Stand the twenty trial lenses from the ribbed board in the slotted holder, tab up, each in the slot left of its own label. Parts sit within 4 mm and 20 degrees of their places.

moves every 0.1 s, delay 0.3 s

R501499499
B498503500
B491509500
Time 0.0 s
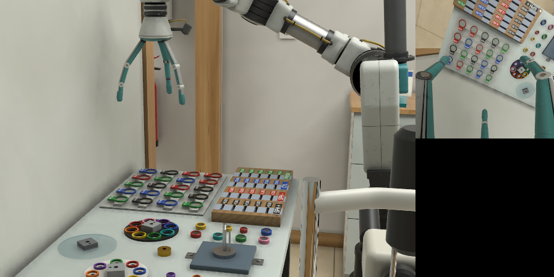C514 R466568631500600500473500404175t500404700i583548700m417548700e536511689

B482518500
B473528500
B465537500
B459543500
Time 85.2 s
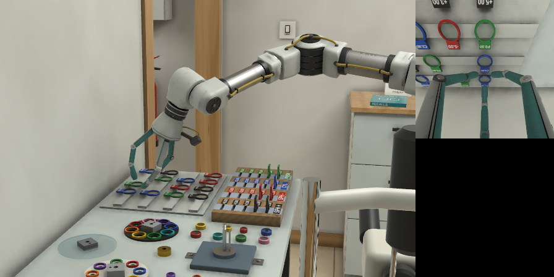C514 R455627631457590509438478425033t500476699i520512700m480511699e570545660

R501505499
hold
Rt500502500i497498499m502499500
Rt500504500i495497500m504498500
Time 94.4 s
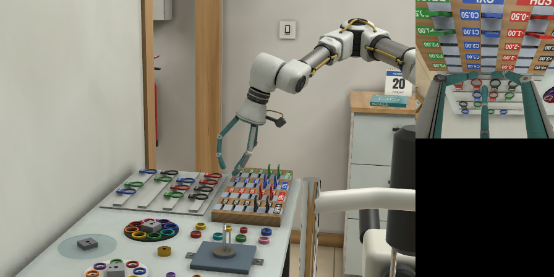C514 R511622646467594506438483424033t500477700i520512700m480512700e607535693

R446506521502501506500
R453505518502501505500
R464503513502501504500
R476502509501500504500
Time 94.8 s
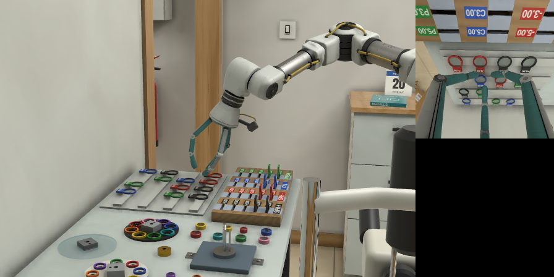C514 R491625654461592508438480424033t500477700i520512700m480512700e598538689

R487499505
R495499502500500502500
hold
hold
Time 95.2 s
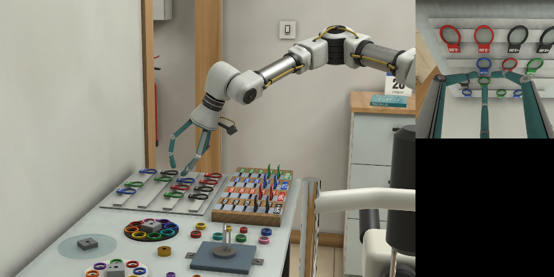C514 R478626659458590509438479424033t500477700i520512700m480512700e593540686

hold
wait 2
R501503499
R500508499
R500514499500501499500
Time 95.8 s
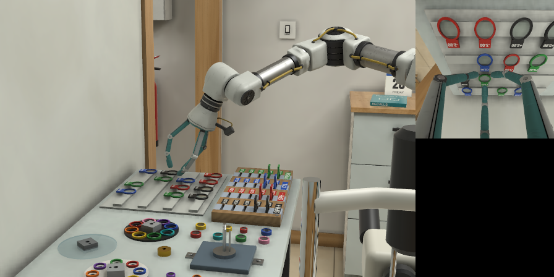C514 R477626659457590509439478424033t500477700i520512700m480512700e593541686

R499517499
R499515499
R500512499
hold
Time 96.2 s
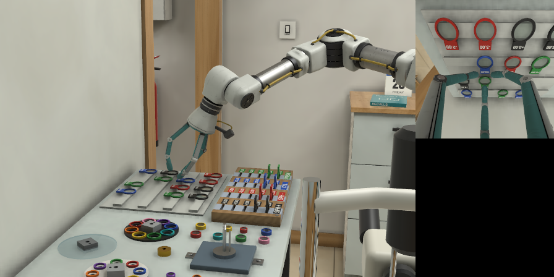C514 R477630659457590509438478425033t500477700i520512700m480512700e592543685

hold
hold
Rt500503500i497498500m503498500
Rt500505500i495497500m505497500
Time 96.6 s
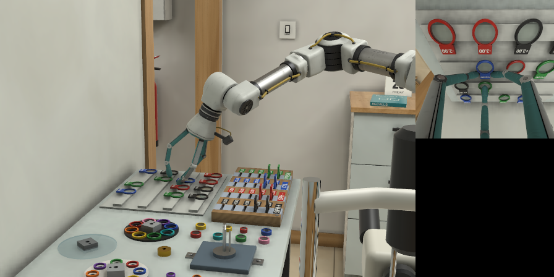C514 R477633659458590510438479425033t500477700i520512700m480512700e591544685

Rt500505500
Rt500504499i495497498m505497498
R500498498500500501500i495496497m504498498
R501493498500500503500t500505499i494494498m505497499
R504486497501500505500t500506499
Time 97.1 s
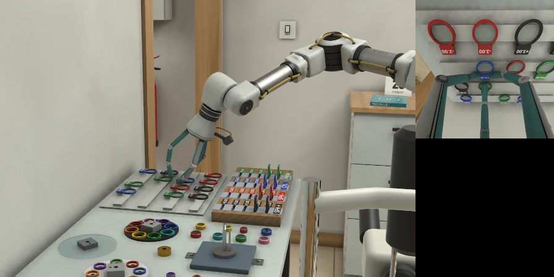C514 R477633659458590510438479425025t500481700i516511700m485509700e591544685

R511481493502500507500i496494499m502499500e516495511
R519481487502500509500e522496515
R531484478503500513500t500504499m499501500e529501520
R540489471504500516500t500503499i497495499m498501500
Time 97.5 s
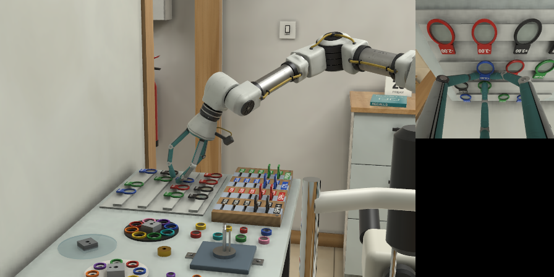C514 R477631659455589510438477425020t500482700i515511700m490506698e594544687

R546494468504500518500t500502499i498495499m497501500
R545498469503499518500t500503499
R540504475503499516500t500505499i496494498m501499500
R534509482502500512500i495494498
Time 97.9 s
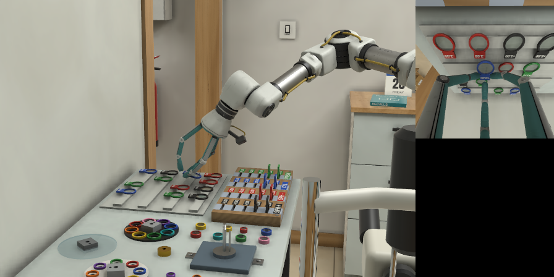C514 R486626653443581513442471424021t500482700i516511700m489507698e603545693

R525512489501500508500m502499500
R518511493
R513504496e509503504
R510497497e506497502
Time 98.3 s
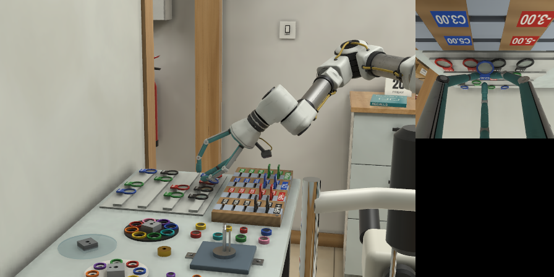C514 R498627646430570515447464423020t500482700i516510700m489506698e611554698

R508490497500500497500t500504499i496495498m499501500e505490502
R508488497499500493500e502486500
R508486497497500486500t500503499
R509484497496500481500t500504499m501500500
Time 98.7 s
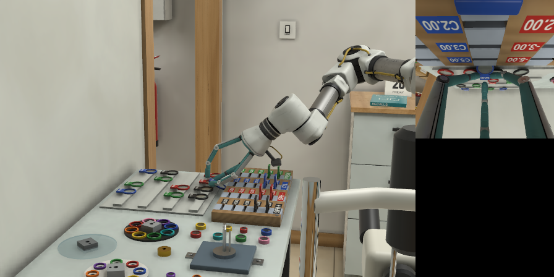C514 R502628645428568515449463423020t500482700i516510700m489506698e613554699

R510482496495500477500t500505498i495493498
R510482496495500475500
R512484496494500474500
R514486495494500473500
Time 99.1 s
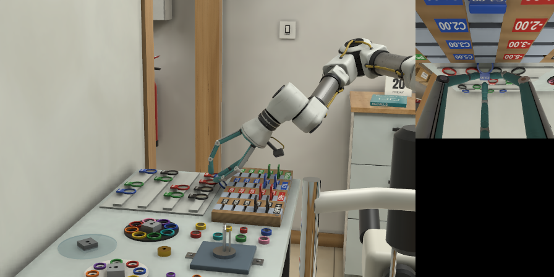C514 R505625644439578513443469424021t500481700i516510700m489506698e611546698

R517488494494500473500e484472485
R519489493495500475500
R525490492496500482500
R530492491
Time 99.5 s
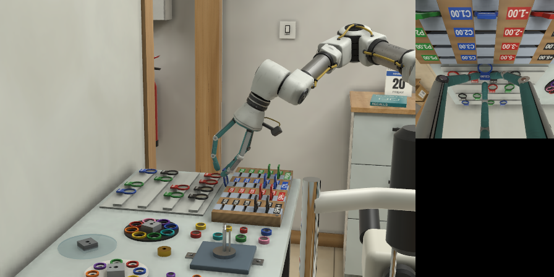C514 R510622643463593508436481425020t500482699i516510700m490506698e606536693

R535493491
R535494491
R529495493500500500500
R522497494
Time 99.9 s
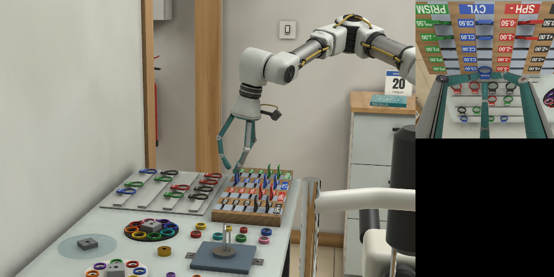C514 R519619641481598504434490426020t500482699i516510700m490506698e607532692

R513498496
hold
hold
hold
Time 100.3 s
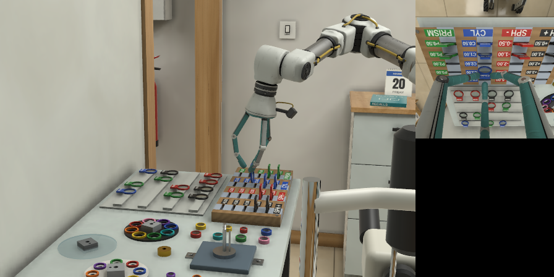C514 R528618639481598504434490426020t500482699i516510700m490506698e611532695

hold
R501500499501498504500e508500504
R502501499502497507500
R503503499502497507500
R503505498
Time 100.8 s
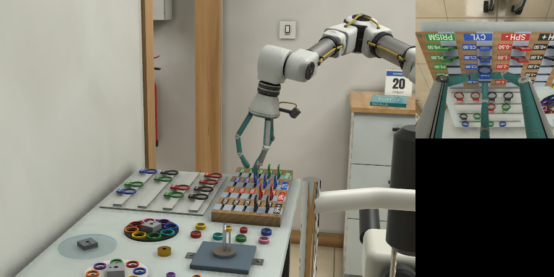C514 R529618639482598504434490426020t500482699i516510700m490506698e612532695

R501507498
R500507499
R500506499
R501506499
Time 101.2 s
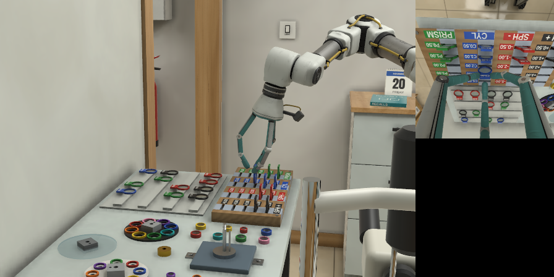C514 R529619639475597505437487424020t500482699i516510700m490506698e614533696

R501507499
R501507499
R501507499
R501505498
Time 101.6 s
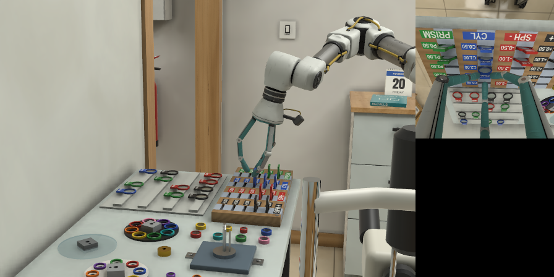C514 R529622639475597505437487424020t500482699i516510700m490506698e613534696

hold
hold
hold
Rt500503500i496494499
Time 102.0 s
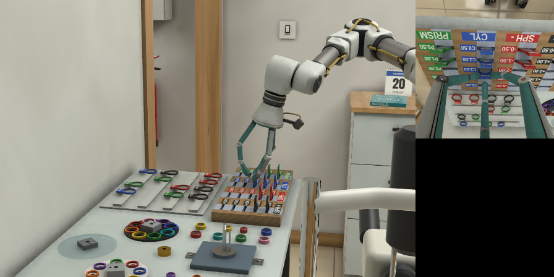C514 R529624639475597505437487424020t500482699i516510700m490506698e613535697

R500499499t500501500i499498500
Rt500499500i501500500
Ri501501500m499501500
Rt500498499i501501499m498501500
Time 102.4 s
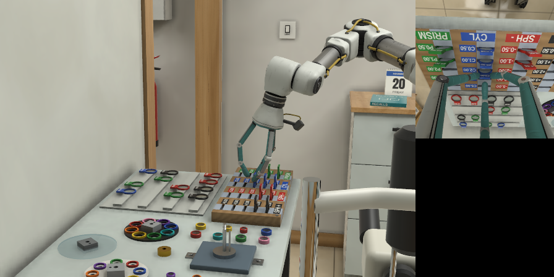C514 R529624639475597505437487424021t500481700i516510700m490506698e613535697

Rt500498500i502501500m497502500
Rt500497500i503501500m496502500
Rm494503500
Rm494503501
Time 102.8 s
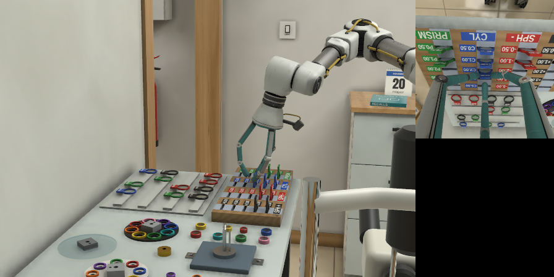C514 R529625639475597505437487424025t500479699i518512700m488507698e613536696

Ri501499500
R500498499m497501501
R495493500
R489487502
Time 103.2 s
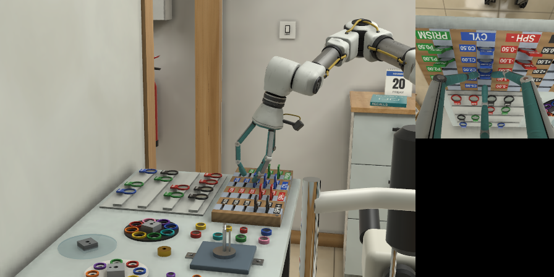C514 R529625639475597505437487424033t500477699i520512700m481511699e613536696

R482485508500500501500
R477488515501501503500
R470496528501501505500e502505502
R464503540502501507500e505510505
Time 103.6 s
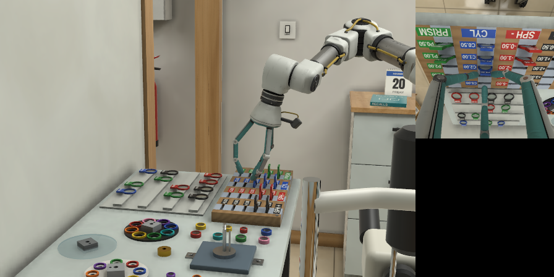C514 R526622640475597505437487424034t500477699i521512700m480511699e612535696

R459508549502502509500e506513506
R458510553502502510500e505516506
R460510552502502510500e504515504
R463509548502502510500e503515504
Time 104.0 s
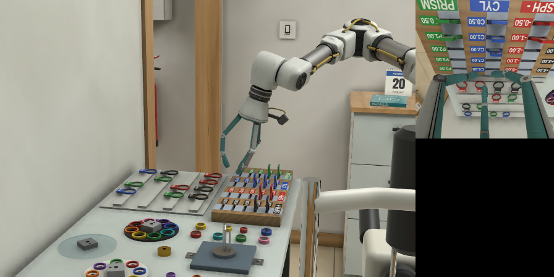C514 R515622651469595506437484424034t500477699i521512700m480511699e612536696

R471508538502501508500e499511502
R478505528502501506500
R487502515
R494499506
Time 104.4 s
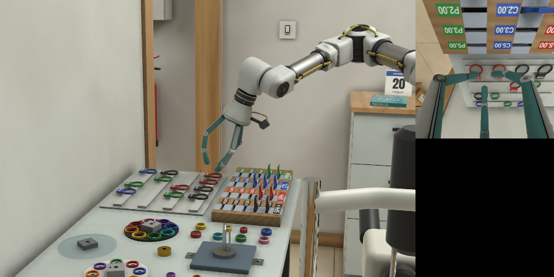C514 R501625667460591508437479425034t500477699i521512700m480511699e613541698

hold
hold
hold
R500504499
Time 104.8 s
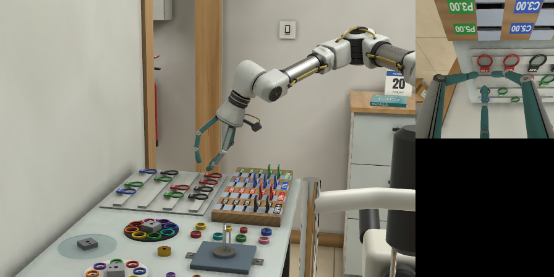C514 R498626671457590509437478425034t500477699i521512700m480511699e613541698

R498509499
R497514499
R497516499501499500500
R498515499
R500511499
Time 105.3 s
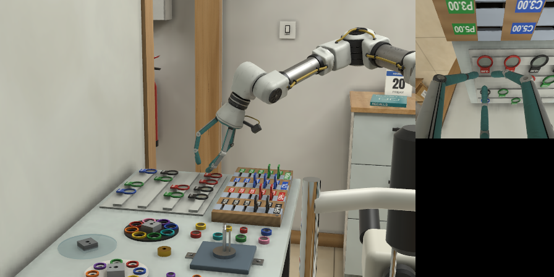C514 R497628671457590509437478425034t500477699i521512700m480511699e612543697

R501507499500500501500
hold
hold
Rt500502500i498498500m502499500
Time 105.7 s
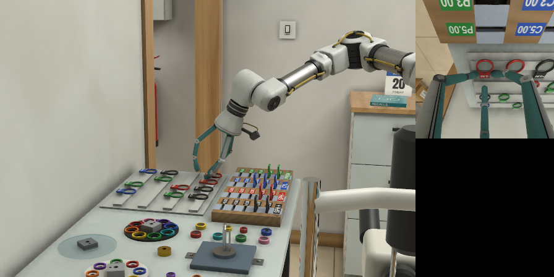C514 R496633671457590510438479425033t500477699i520512700m480511699e611545697

Rt500504500i496497500m504498500
Ri496497500m504498500
Rt500504500i497498500m504498500
Rt500502499i496497498m503498499
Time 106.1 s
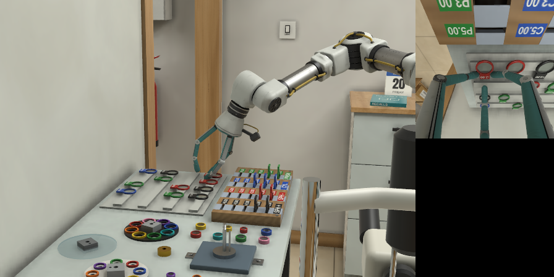C514 R497633671457590509438478425029t500479699i518511699m482510699e611545697

Rt500502499i495496498m503498499
R500498498t500504499i494495498m504498499
R501491498501500502500i496495499
R501485495501500505500
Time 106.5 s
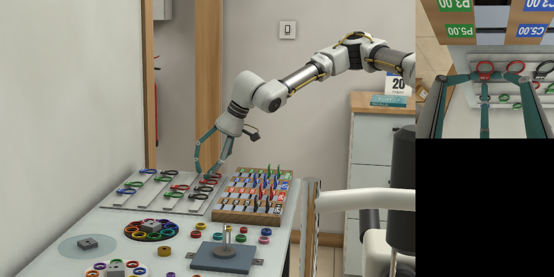C514 R497633671457590509438478425023t500481699i515510699m486508699e611545697

R501480487502500508500
R500481475502500510500
R497484459502500511500e497502499
R495489446502500512500i496493498
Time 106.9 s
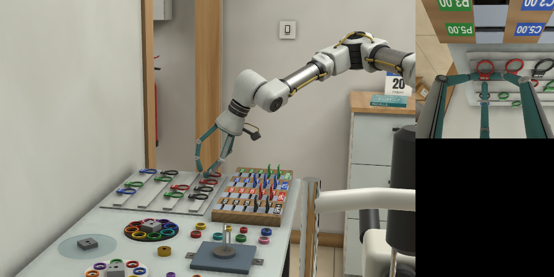C514 R497630671453588510439476425021t500481699i515511699m489506698e613545698

R494493438502500511500
R493496434503500511500
R493497434502500510500e469510485
R493498436502499510500e467509482
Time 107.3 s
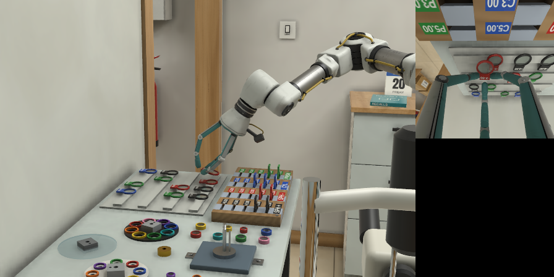C514 R495626656443581512442471424021t500481699i515510699m489506698e610546697

R496499444502499509500
R501502454502499508500
R509507468501500507500
R516511479501500507500
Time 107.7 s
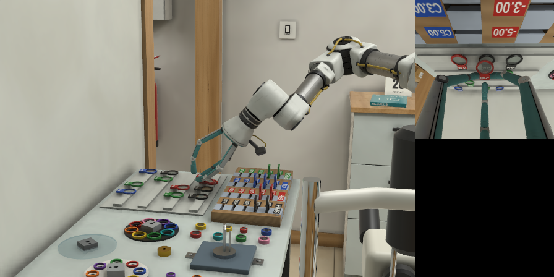C514 R492625636434574514446467423021t500481699i515510699m489506698e599549691

R518513489
R516512493
R512504496
R510497496
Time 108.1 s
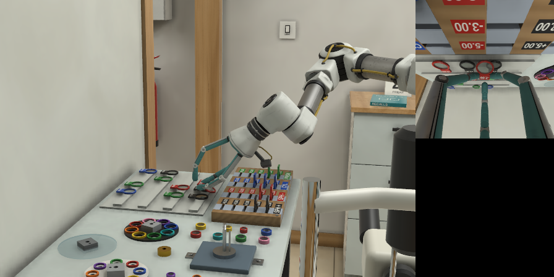C514 R495628628429569515448464423021t500481699i515510699m489506698e596554689

R509490498500500498500
R508487498499500494500
R508485497497500487500e501473499
R509484497496500481500
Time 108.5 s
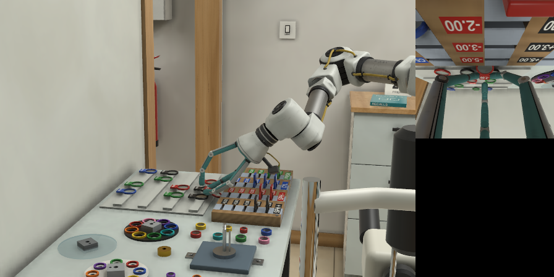C514 R498628627429568515448463423021t500481699i515510699m489506698e597555690

R510483496495500477500
R511483496495500475500
R512484495494500474500
R513486495494500474500
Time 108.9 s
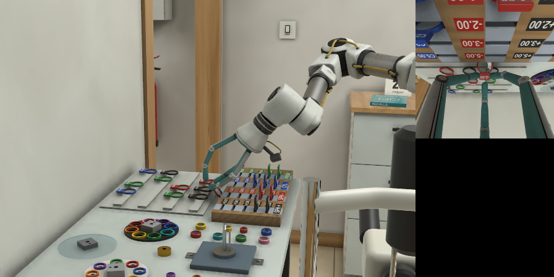C514 R502625627441580513443470424021t500481699i515510699m489506698e597546689

R517488494494500473500
R521489493494500475500i497494499
R525490488496500482500e495486492
R529492484e501488497
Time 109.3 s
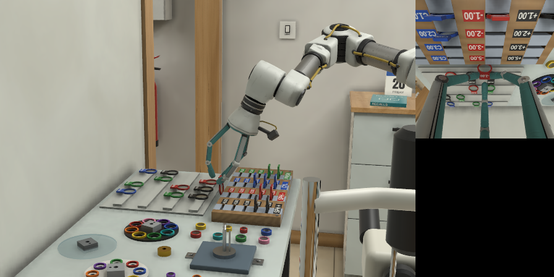C514 R507621625466594507436483425021t500481699i515510699m489506698e594537686

R531493480
R531495480
R526496483
R520496487
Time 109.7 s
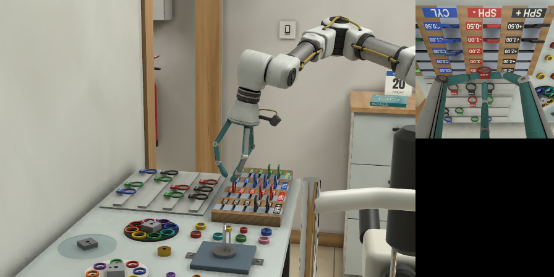C514 R517619621481598504434490426021t500481699i517509700m489506698e593532683

hold
R506498495
Ri495494498
hold
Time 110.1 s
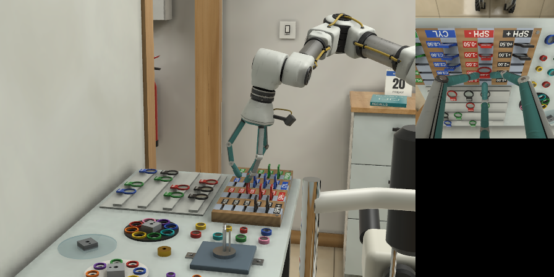C514 R524618617481598504434490426021t500481699i517509700m489506698e594531684

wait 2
R500500499498500500500
R500502499497500500500
R501503499
R501504499
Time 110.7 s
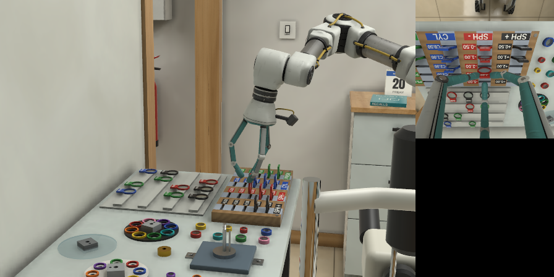C514 R524618616481598504434490426021t500481699i516509700m489506698e594531684

R501505499
R501506499
R501506499
R501506499
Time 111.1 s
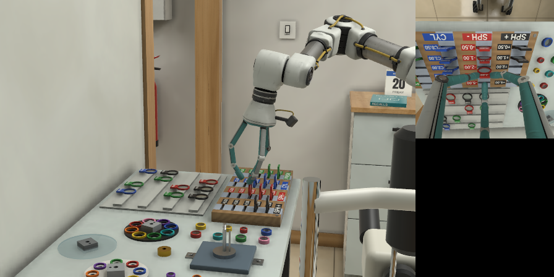C514 R524620616481598501434488426021t500481699i516509700m489506698e595533685

R501507499
R501507499
R500507499
R500505499
